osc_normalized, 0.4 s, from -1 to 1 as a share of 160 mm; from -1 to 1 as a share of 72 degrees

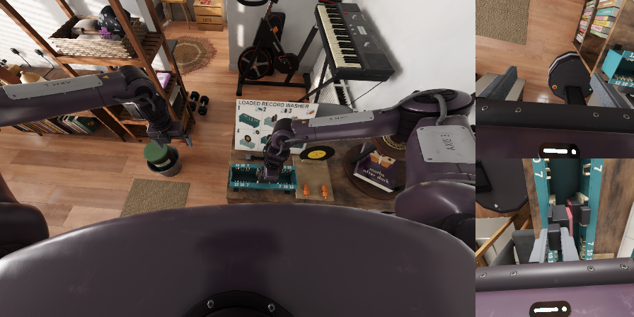R 371 -145 942, 0 0 -100, 100 -9 0, 17. L 476 236 1052, 0 0 -100, 0 -100 0, 110. Base. Camera 120 -2 1608, 45 -2 -89, -5 -100 0

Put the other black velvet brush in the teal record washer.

[0.000, 0.001, -0.166, 0.000, 0.000, 0.000, 0.99, 0.000, 0.000, 0.000, 0.000, 0.000, 0.000, -1.00, 0.000, 0.000, 0.000]
